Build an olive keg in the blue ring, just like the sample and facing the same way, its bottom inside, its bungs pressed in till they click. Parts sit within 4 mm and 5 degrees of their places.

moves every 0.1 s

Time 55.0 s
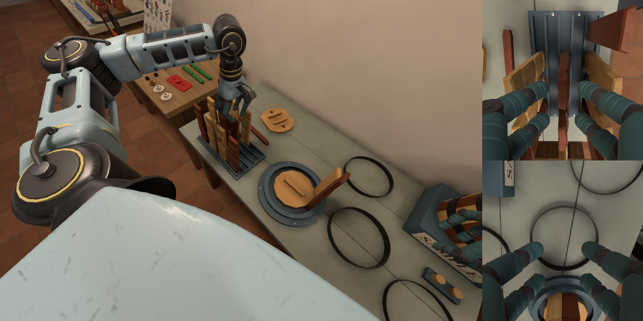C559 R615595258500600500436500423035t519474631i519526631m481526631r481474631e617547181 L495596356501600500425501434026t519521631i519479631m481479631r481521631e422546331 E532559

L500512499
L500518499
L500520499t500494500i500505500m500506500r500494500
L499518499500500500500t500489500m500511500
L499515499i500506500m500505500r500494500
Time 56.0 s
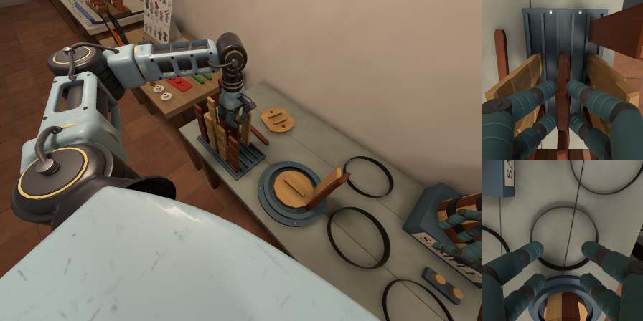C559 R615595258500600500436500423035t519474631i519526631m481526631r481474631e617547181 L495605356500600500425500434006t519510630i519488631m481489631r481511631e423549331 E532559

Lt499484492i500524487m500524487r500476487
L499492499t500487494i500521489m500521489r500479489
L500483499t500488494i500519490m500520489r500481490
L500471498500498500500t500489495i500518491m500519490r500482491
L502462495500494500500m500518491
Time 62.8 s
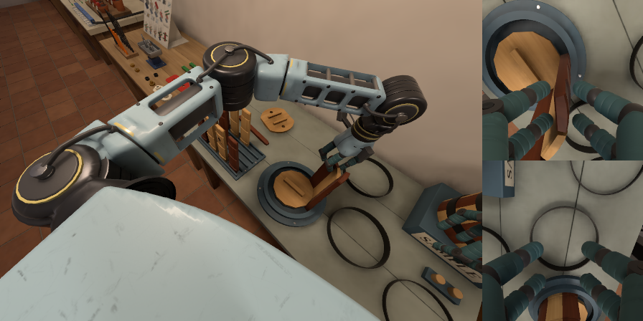C559 R615595258500600500436500423035t519474631i519526631m481526631r481474631e617547181 L571604312498600500599502515023t519519630i519479631m481481631r481519631e495545323 E532559

L498498500m500498500
L499493500t499500500
L498485501
L495475503500499500500
L488469508500497500500
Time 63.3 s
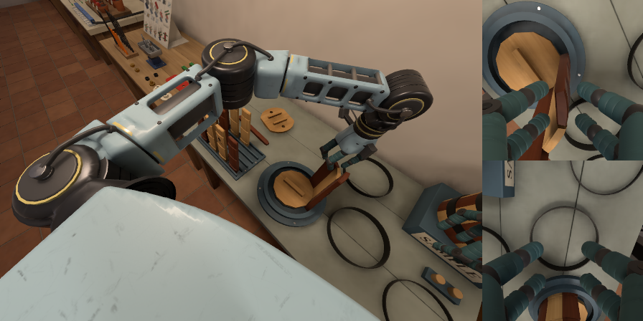C559 R615595258500600500436500423035t519474631i519526631m481526631r481474631e617547181 L570600312499600500599501516025t518521630i519479631m481479631r481521631e495543323 E532559

L474475520500494500500
L460484532500491500500
L449494542500488500500t500500501
L444499546500486500500
L442501547500486500500
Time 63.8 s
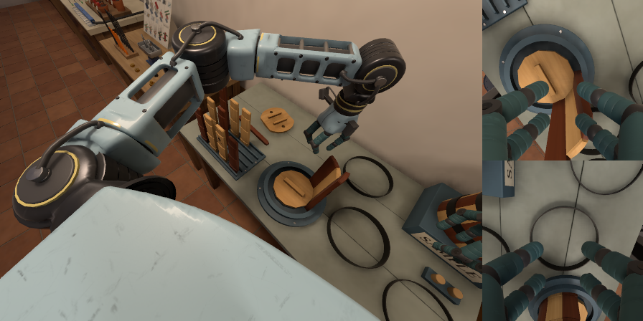C559 R615595258500600500436500423035t519474631i519526631m481526631r481474631e617547181 L557594324499600500596501527025t518521631i519479631m481479631r481521631e481540332 E532559

L442501547500486500500
L442501547500485500500
L441501547500485500500
L441502547500485500500
L441502547500486500500
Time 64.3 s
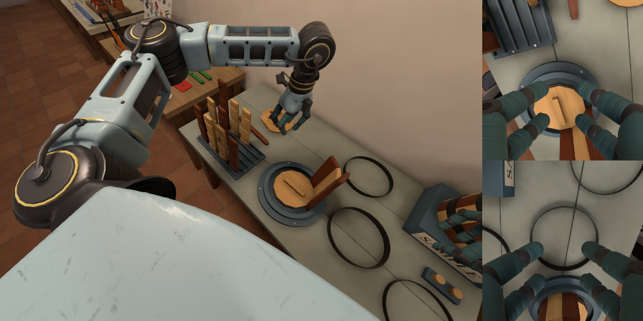C559 R615595258500600500436500423035t519474631i519526631m481526631r481474631e617547181 L535594342500600500589500545025t518521631i519479631m481479631r481521631e458541338 E532559

L442502547500486501500
L442501547501486501500
L445501545501486501500
L449501542501487500500
L459501533500490500500
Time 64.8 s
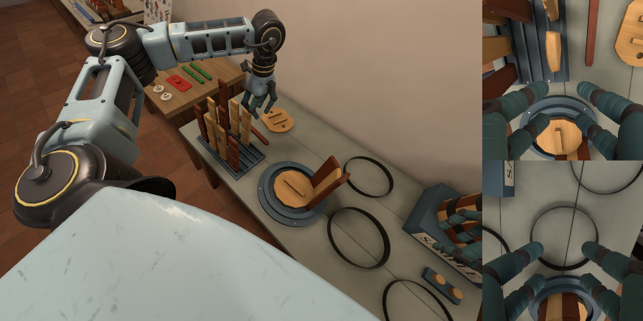C559 R615595257500600500436500423035t519474631i519526631m481526631r481474631e617547181 L514595360500600500579500561025t518521631i519479631m481479631r481521631e441543337 E532559

L470500523500493500500
L483500513e492498498
hold
hold
hold
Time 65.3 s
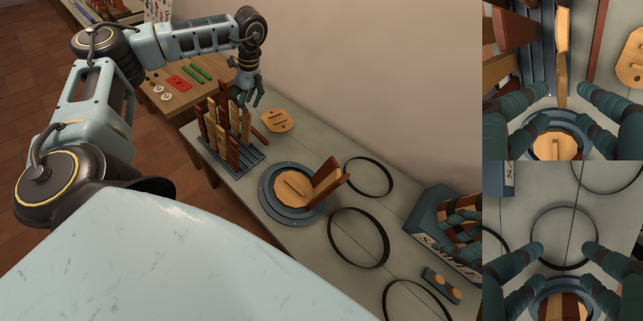C559 R615596258500600500436500423035t519474631i519526631m481526631r481474631e617547181 L507596366500600500575500566025t518521631i519479631m481479631r481521631e436543336 E532559

L499499499
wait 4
L500500499
hold
hold
L500506499
L499513499
L499520499
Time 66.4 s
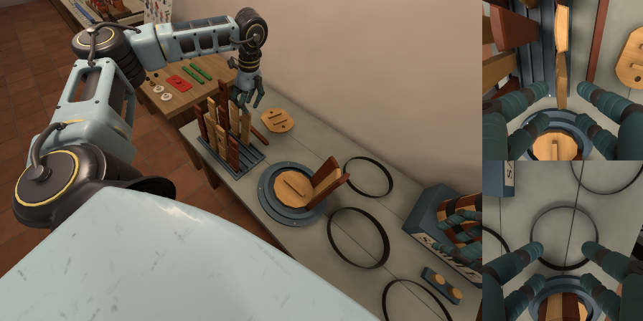C559 R615596258500600500436500423035t519474631i519526631m481526631r481474631e617547181 L507597366500600500575500566025t518521631i519479631m481479631r481521631e436543336 E532559

L499523499t500495500i500505500m500505500r500495500
L499521499i500510500m500510500r500490500
L499516499501500500500t500494499
L499510499t500494500i500504500m500505500r500496500
Li500503500m500503500r500497500
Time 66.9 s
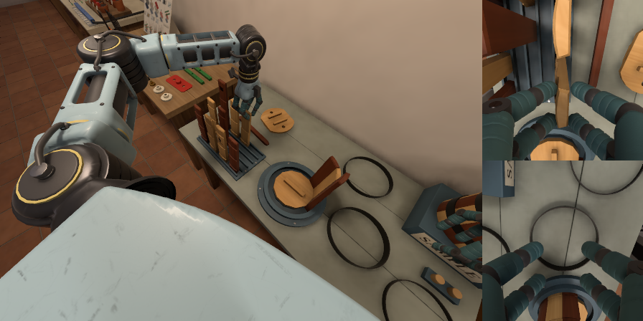C559 R615596258500600500436500423035t519474631i519526631m481526631r481474631e617547181 L507605366500600500575500566011t518515631i519488631m481487631r481513631e436546336 E532559

Lt501500500i500501500m500501500r500499500
Lt500491495i500517492m500518492r500483492
Lt500481489i500531481m500532481r500469481
L499499499t500477486i500535476m500535475r500465476
L499493499t500477487i500534476m500535475r500465475
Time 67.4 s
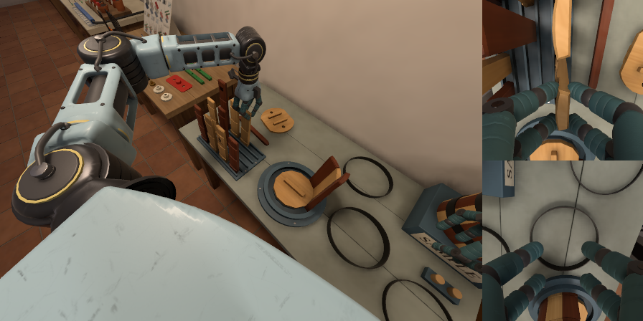C559 R615596258500600500436500423035t519474631i519526631m481526631r481474631e617547181 L507605366500600501575500566004t518511629i519490630m481490630r481511630e436546336 E532559

L500485499t500477486i500536474m500536472r500463473
L500473497500499500500t500476485i500537471m500538470r500461470
L502464493500497500500
L507460479500492500500t500475485i500538471
L514463464500486500500i500538470m500539469r500461469
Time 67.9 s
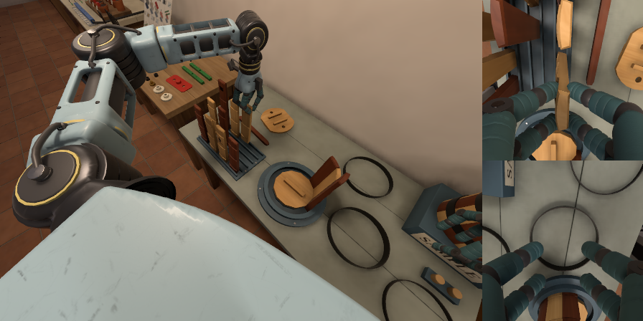C559 R615596257500600500436500423035t519474631i519526631m481526631r481474631e617547181 L508596364500600501573500568004t518511629i519491630m481491630r481510630e436543336 E532559

L521473450500481500500e511486501
L527484441500479500500
L530493436499477500500
L531498434499477500500
L532499433499477500500
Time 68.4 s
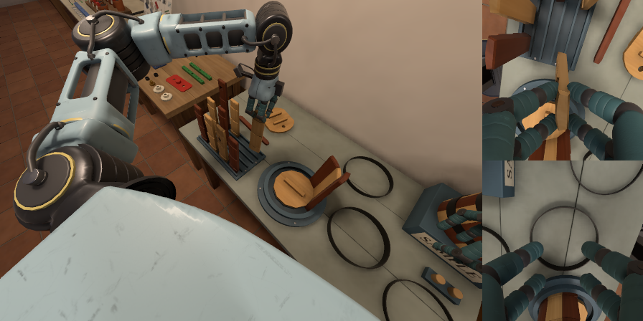C559 R615595258500600500436500423035t519474631i519526631m481526631r481474631e617547181 L518589343500600501552499585004t518511629i519491630m481491630r481510630e441539337 E532559

L532500433499477500500
L532500432499476500500
L532501432499476499500
L532501432499476499500e546490497
L532501433499477499500
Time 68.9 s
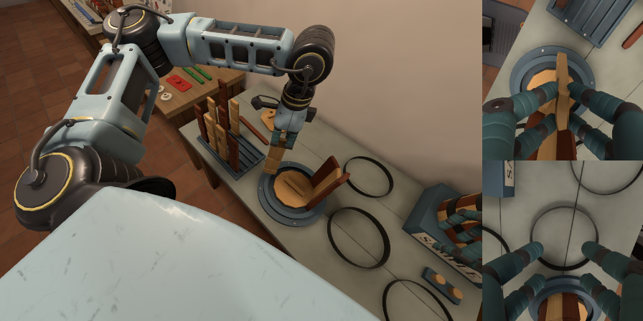C559 R615595258500600500436500423035t519474631i519526631m481526631r481474631e617547181 L530589318499600501524499597004t518511629i519491630m481491630r481510630e456536337 E532559

L532500433499477500500
L532500433499477500500
L532501433500477500500
L532503437500477499500
L532511449499481499500
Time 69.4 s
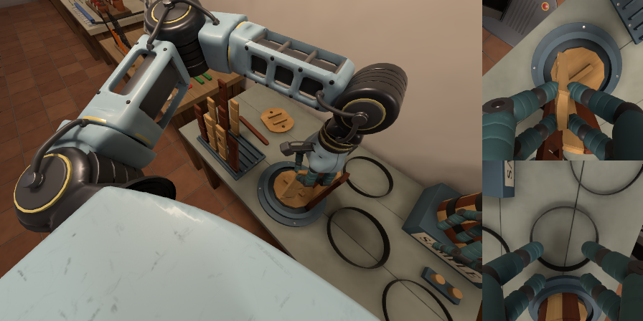C559 R615596258500600500436500423035t519474631i519526631m481526631r481474631e617547181 L543589293499600501493498600004t518511629i519491630m481491630r481510630e478532332 E532559

L531518464499485499500
L526522480499491499500
L519520492
L511514498
L505507499500499499500
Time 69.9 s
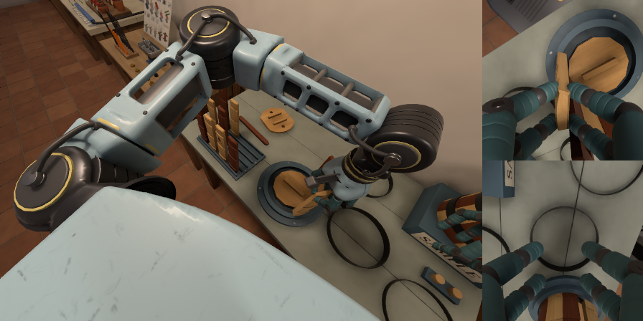C559 R615596258500600500436500423035t519474631i519526631m481526631r481474631e617547182 L552596284499600501480499598004t518511629i519491630m481491630r481510630e489534326 E532559

hold
hold
Lt500476486m500539468
hold
L499499501
L499499505499499499500
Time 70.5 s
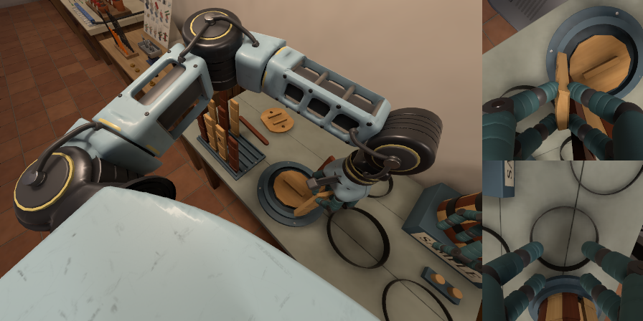C559 R615596258500600500436500423035t519474631i519526631m481526631r481474631e617547182 L553597284499600501480499598004t518511629i519491630m481491630r481510630e490535326 E532559

L501500510498499499500
L502502512498499498500
L504504511
L503506507
L502507503
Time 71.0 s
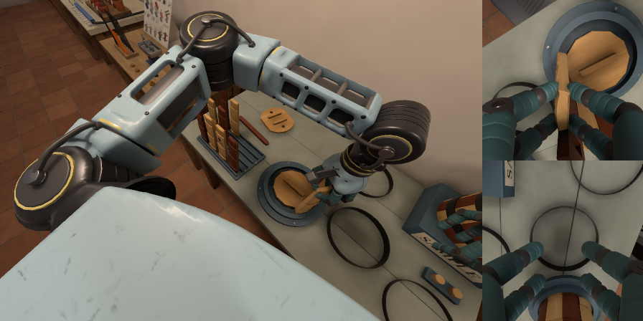C559 R615596258500600500436500423035t519474631i519526631m481526631r481474631e617547181 L555598288501600499479501598004t518511629i519491630m481491630r481510630e488536327 E532559

L500507499
L499507498
L499508498
L499509499
L499511500
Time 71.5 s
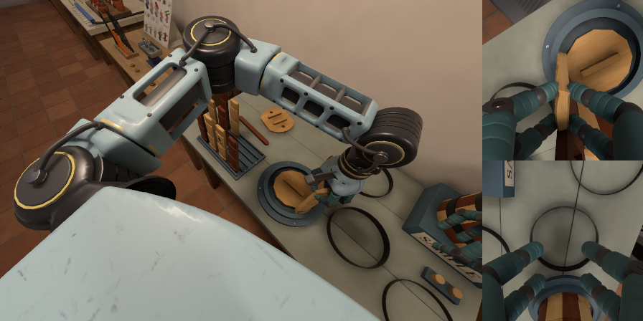C559 R615596258500600500436500423035t519474631i519526631m481526631r481474631e617547182 L555601288501600499478501598004t518511629i519491630m481491630r481510630e489538327 E532559

L499510500
L498508500
hold
hold
hold
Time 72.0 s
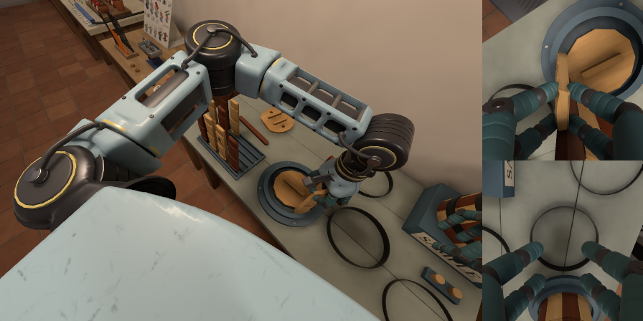C559 R615596258500600500436500423035t519474631i519526631m481526631r481474631e617547182 L555604288501600499478501598004t518511629i519491630m481491630r481510630e489539327 E532559

Lt500487494i500522488m500523487r500477487
Lt500499500i500500501m500500501r500500501
Lt500502500i500498500m500498500r500502500
Lt500504500i500496500m500496500r500504500
Lt500507500i500492499m500491499r500507499
Lt500509501i500491500m500490500r500509500
Lt500505501m500493500r500506500
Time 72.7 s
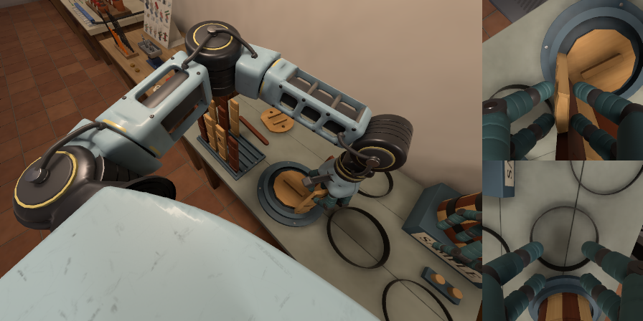C559 R615596258500600500436500423035t519474631i519526631m481526631r481474631e617547181 L555604288501600499478501598019t518518630i519483630m481482630r481518630e489539327 E532559

Lt500502501i500496501r500503501
L498495499t500500501
L496489499
L490480499
L482471500500502500500
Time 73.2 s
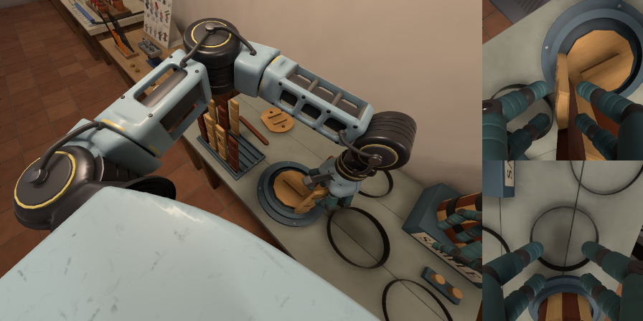C559 R615596258500600500436500423035t519474631i519526631m481526631r481474631e617547181 L554602288501600499479501598025t518521631i519479631m481479631r481521631e488538328 E532559

L471471507500507500500
L459480520500515500500
L449490533500523501500
L443498542500528501500
L440501547500531501500
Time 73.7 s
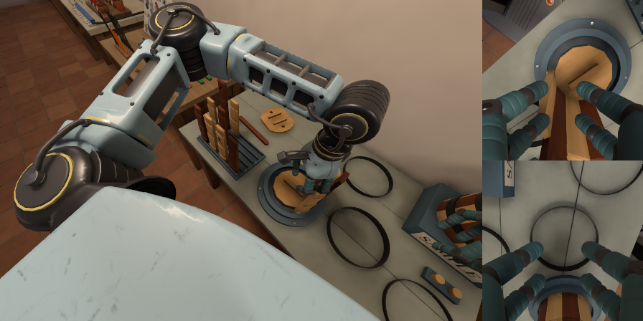C559 R615596258500600500436500423035t519474631i519526631m481526631r481474631e617547182 L540594296501600499498501600025t518521631i519479631m481479631r481521631e473535334 E532559

L438502548501533501500
L438502548501533501500
L437502548501533501500
L437502549501533501500
L437502549501534501500
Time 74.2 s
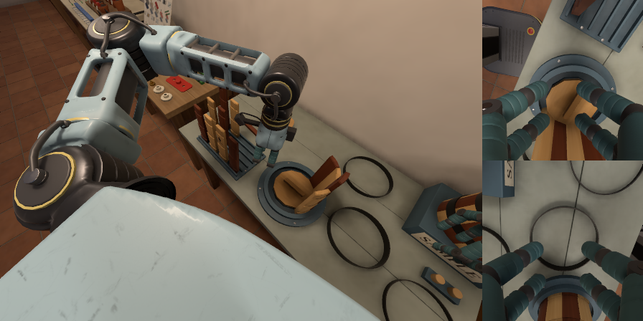C559 R615596258500600500436500423035t519474631i519526631m481526631r481474631e617547181 L517595314501600499540501592025t518521631i519479631m481479631r481521631e443539337 E532559

L440502547501532501500e433509482
L444502543501530501500e441508479
L453502535501525501500e454505480
L465502526501518501500
L477501517501512501500
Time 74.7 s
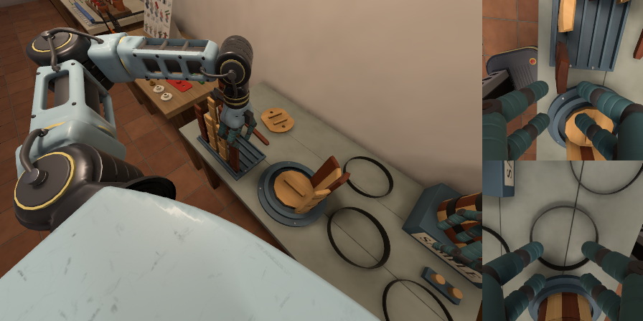C559 R615595258500600500436500423035t519474631i519526631m481526631r481474631e617547181 L498596330501600499571500570025t518521631i519479631m481479631r481521631e421542330 E532559

hold
hold
hold
hold
hold
L500506500
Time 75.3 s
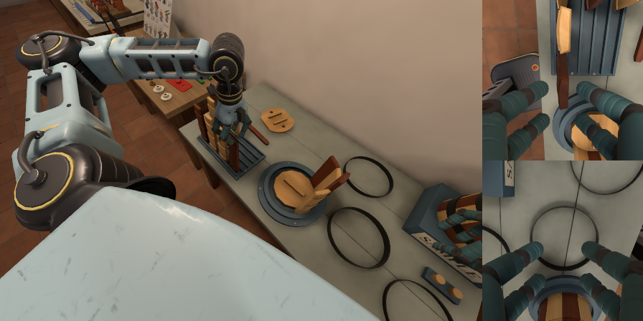C559 R615595258500600500436500423035t519474631i519526631m481526631r481474631e617547181 L495596333500600500575500566025t518521631i519479631m481479631r481521631e418543328 E532559

L500512500
L500519500
L500521500t500495500i500505500m500505500r500494500
L499520500i500511500m500510500r500490500
L499516499t500495500i500510500r500495500
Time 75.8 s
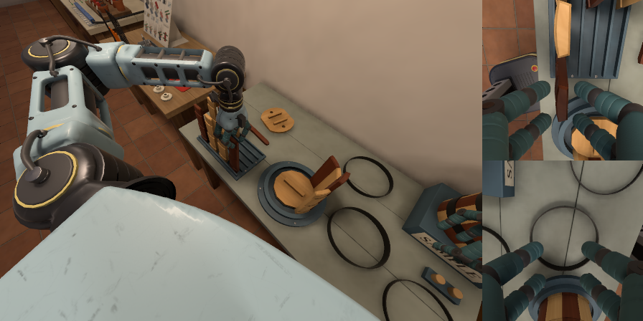C559 R615595258500600500436500423035t519474631i519526631m481526631r481474631e617547181 L495602333500600500575500566018t518517631i519483631m481483631r481517631e419544329 E532559

L499510499t500495500i500505500m500504500r500495500
Lt500495500i500503500m500503500r500497500
Lt500496498i500506498m500505498r500493498
Lt500487493i500521489m500521489r500478489
Lt500479488i500533478m500533479r500467478
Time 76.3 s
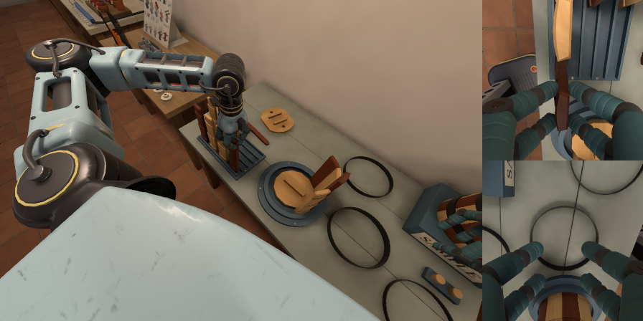C559 R615595258500600500436500423035t519474631i519526631m481526631r481474631e617547181 L495605333500600500575500566006t518512630i519490631m481488630r481511631e419545329 E532559

L499498499t500479488i500533478m500533478r500467478
L499492499t500478487i500535475m500535475r500465475
L499484499t500477486i500536473m500537473r500464473
L501472498500499500500t500476486i500537472m500537472r500463472
L505463494500498500500i500538471m500538471r500462471
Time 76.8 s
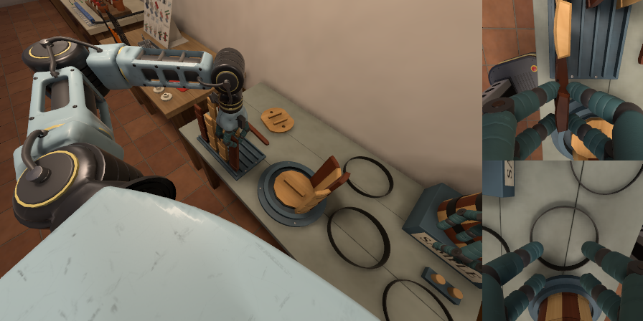C559 R615595258500600500436500423035t519474631i519526631m481526631r481474631e617547181 L495601333500600500575500566004t518511629i519491630m481490630r481510630e419544329 E532559

L516460481500494500500t500476485i500538470r500462470
L528464468500489500500
L539475456500485500500e544481518
L545485449500483500500e555480518
L548494445500483500500t500475485i500538469m500539469e563481516
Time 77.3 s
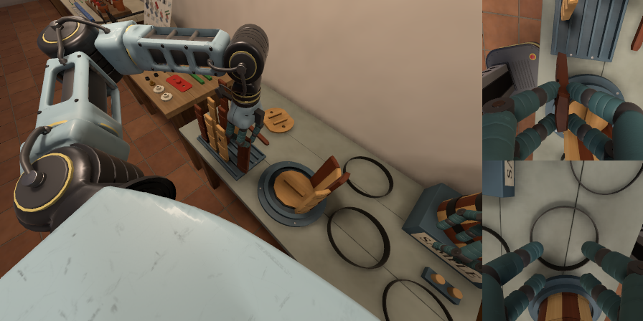C559 R615596258500600500436500423035t519474631i519526631m481526631r481474631e617547181 L506589322500600501565500576003t518511629i519491630m481490630r481510630e430538334 E532559

L549498443500483500500r500461469
L550500443499483500500
L550500443499483499500
L550501444499483499500
L549504447499483499500
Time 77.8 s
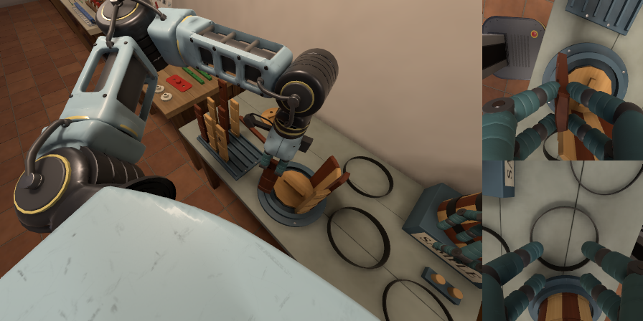C559 R615595258500600500436500423035t519474631i519526631m481526631r481474631e617547181 L525588300499600501546500589003t519511629i519491630m481490630r481510630e458532336 E532559

L545511455499485499500
L539518465499488499500
L530521477500492499500
L521519486
L511513493
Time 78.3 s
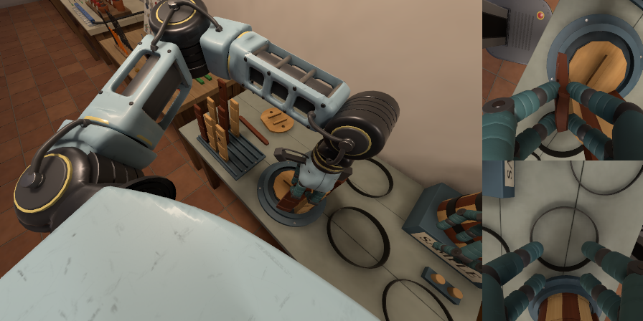C559 R615596258500600500436500423035t519474631i519526631m481526631r481474631e617547182 L539594287499600500532500595003t519511629i519491630m481490630r481510630e478533332 E532559

L505507497
hold
hold
Lt500476486
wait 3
L498500500
hold
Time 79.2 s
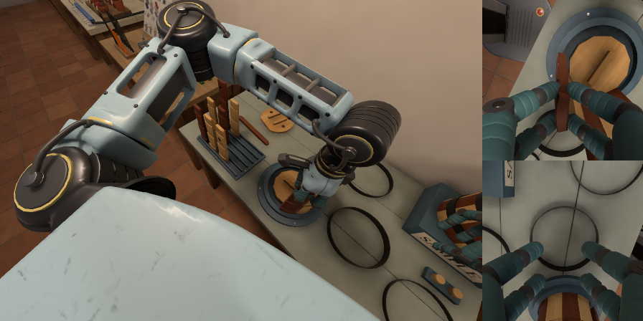C559 R615595258500600500436500423035t519474631i519526631m481526631r481474631e617547181 L541596287499600500532500595003t519511629i519491630m481490630r481510630e480534331 E532559

hold
L502500503499498499500
L505501506498497499500
L508504507
L509506506499498499500
L507508503
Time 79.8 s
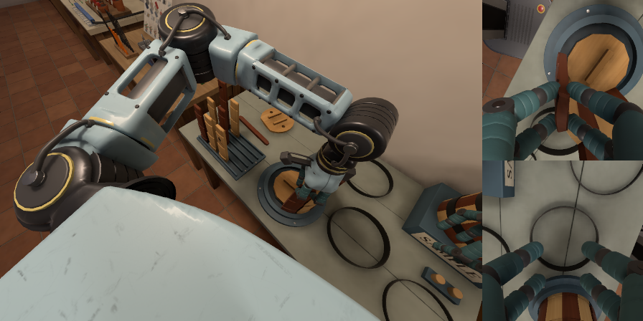C559 R615595258500600500436500423035t519474631i519526631m481526631r481474631e617547181 L543597288500600499529501596003t519511629i519491630m481490630r481510630e480535331 E532559

L504508501
L500507499
L498507498
L497507498
L498509499
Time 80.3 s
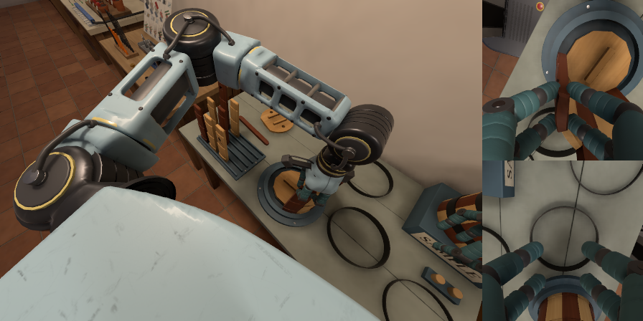C559 R615595258500600500436500423035t519474631i519526631m481526631r481474631e617547181 L544600289500600499529501596003t519511629i519491630m481490630r481510630e481536331 E532559

L499510500
L499511500
hold
hold
hold
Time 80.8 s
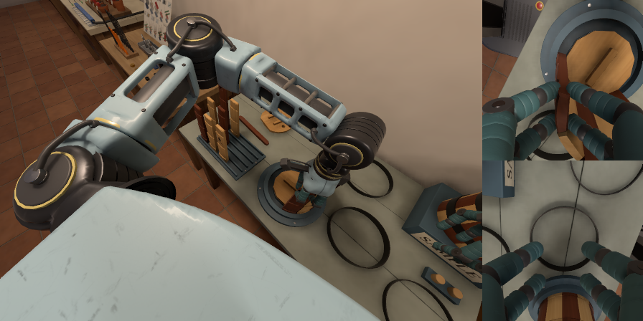C559 R615595258500600500436500423035t519474631i519526631m481526631r481474631e617547182 L545604289501600499529501596003t519511629i519491630m481490630r481510630e481538331 E532559

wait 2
L499502500t500487494i500522487m500523487r500477487
Lt500500501i500500501m500500501r500500501
Lt500502500i500498500m500498500r500502500
Lt500504500i500496500m500496500r500504500
Lt500507500i500492500m500493500r500508500
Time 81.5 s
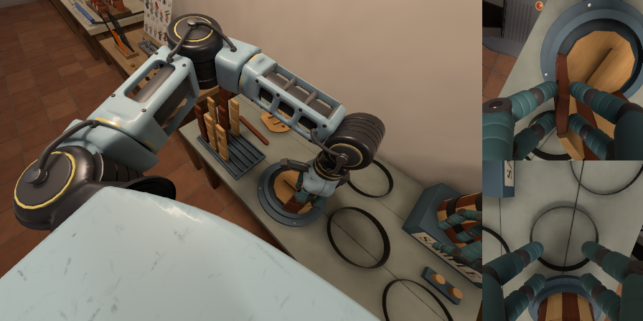C559 R615596258500600500436500423035t519474631i519526631m481526631r481474631e617547182 L545604289501600499529501596010t519514630i519487630m481486630r481513631e481538332 E532559

Lt500509501i500490500m500491500r500509500
Lt500505501i500492500m500494500r500507500
Li500496500m500497500r500503500
L498495500i500499501m500499501
L499489500
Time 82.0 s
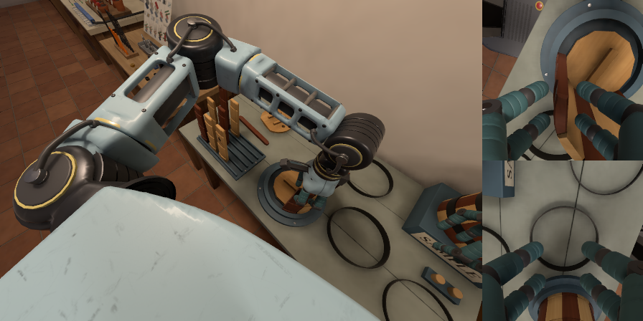C559 R615595258500600500436500423035t519474631i519526631m481526631r481474631e617547181 L545604289501600499529501596025t519521631i519479631m481479631r481521631e481538331 E532559

L496480502
L493471505500501500500
L482471514500504500500
L468479528500508500500e460491512
L456490539500511500500e445497515
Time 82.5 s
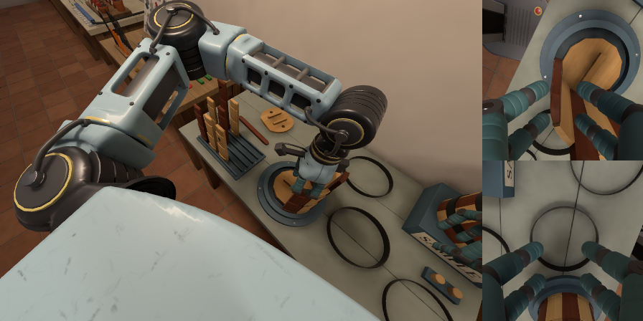C559 R615596258500600500436500423035t519474631i519526631m481526631r481474631e617547182 L539595294501600499533501594025t519521631i519479631m481479631r481521631e475534333 E532559

L448497546500513500500
L445501549500514501500
L444502549500514501500
L443502549501514501500
L443502549501514501500
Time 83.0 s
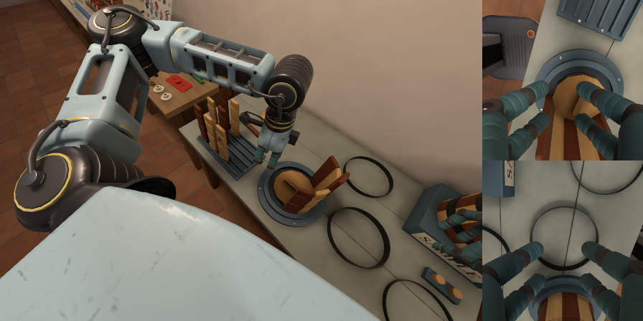C559 R615596258500600500436500423035t519474631i519526631m481526631r481474631e617547181 L519595313501600498550501587025t519521631i519479631m481479631r481521631e448537337 E532559

L443502549501514501500
L443502549501514501500
L444502550501514501500
L443502550501514501500
L445502548501514501500
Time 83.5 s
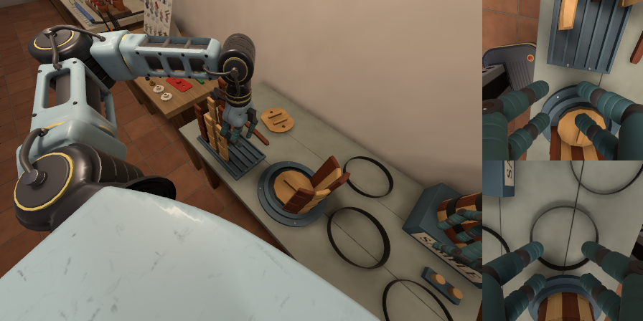C559 R615595258500600500436500423035t519474631i519526631m481526631r481474631e617547181 L498595332501600499565500576025t519521631i519479631m481479631r481521631e423541331 E532559

L447502546501513501500
L454502540501511501500
L465501530501508501500
L477501520501506501500
L487500510
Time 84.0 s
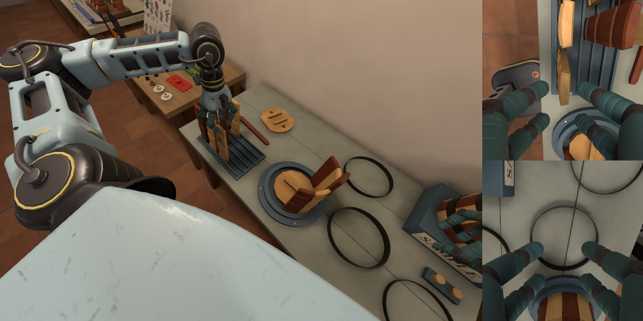C559 R615595258500600500436500423035t519474631i519526631m481526631r481474631e617547181 L484596345500600499574500567025t519521631i519479631m481479631r481521631e411545323 E532559

hold
hold
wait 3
L500500499
L501500499
hold
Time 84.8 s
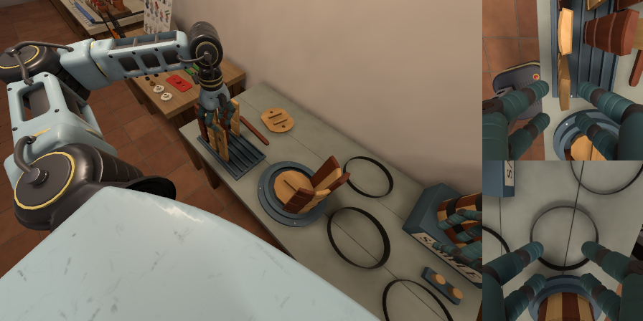C559 R615595258500600500436500423035t519474631i519526631m481526631r481474631e617547181 L483596346500600500575500566025t519520631i519479631m481479631r481521631e410545323 E532559

hold
hold
L500506499
L501512499
L502518499e501501501
L501521499t500495501i500506500m500506500r500495501e501500501
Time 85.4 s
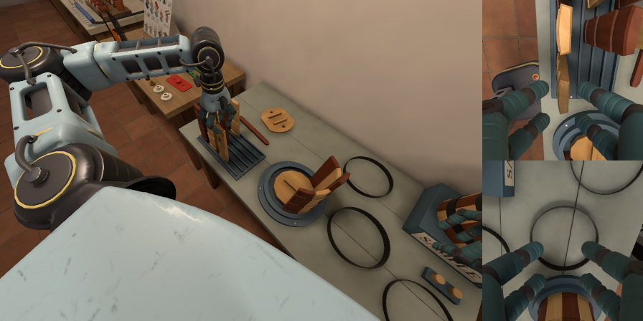C559 R615595258500600500436500423035t519474631i519526631m481526631r481474631e617547181 L483599346500600500575500566025t519521631i519479631m481479631r481521631e410545323 E532559

L501519500t500490501r500490501
L500515499t500493500
L499509499t500494500i500506500m500506500r500494500
Lt500496498i500505498m500505498r500495498
Lt500489496i500516494m500516494r500485493
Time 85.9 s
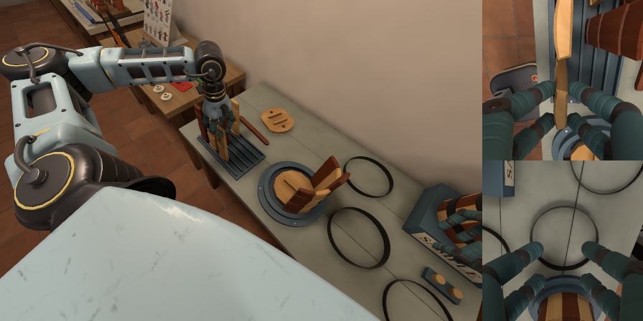C559 R615595258500600500436500423035t519474631i519526631m481526631r481474631e617547181 L484604346500600500575500566009t519512631i519486631m481486631r481512632e411545323 E532559

Lt500485493i500523489m500522489r500477488
Lt500485493i500522489m500522489r500478488
L500498500
L500492500t500487494i500520490m500520490r500480490
L500483499r500481490
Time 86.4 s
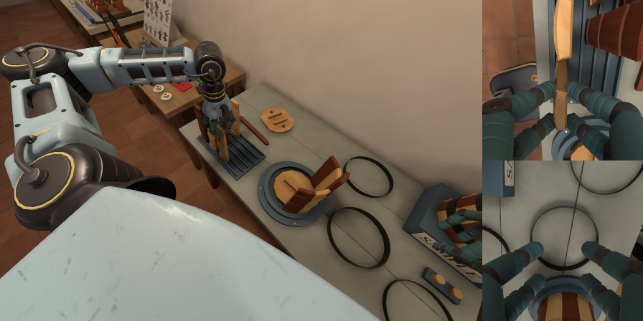C559 R615595258500600500436500423035t519474631i519526631m481526631r481474631e617547181 L484604346500600500575500567005t519509630i519488631m481488630r481510630e411545323 E532559

L502471496m500519490
L507461491
L519460478
L533465464
L544476453500500500500
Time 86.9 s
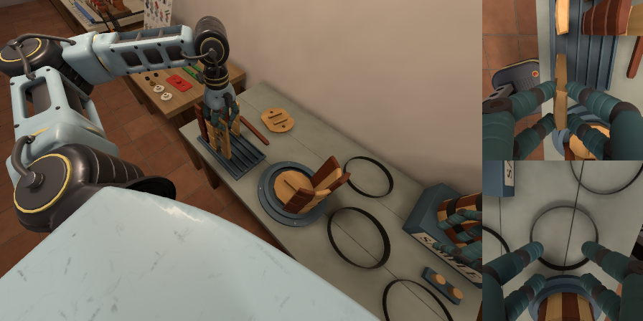C559 R615595258500600500436500423035t519474631i519526631m481526631r481474631e618547181 L488592341500600500575500567005t519509630i519488631m481488630r481510630e414542325 E532559

L550486446e544484524
L552494444e551484524
L553498442e558483522
L553500442e565485519
L554501441e569485515
